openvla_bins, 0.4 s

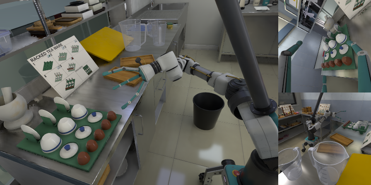R -115 -12 786, -87 48 -7, 34 70 63, 175, tips 0 -97 200, 84 48 199, -84 48 200. Base. Camera 1475, -9 -80 -59

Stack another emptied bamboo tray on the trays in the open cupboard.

130 80 215 133 172 161 255 128 128 128 128 128 128 128 128 128 128 128 128
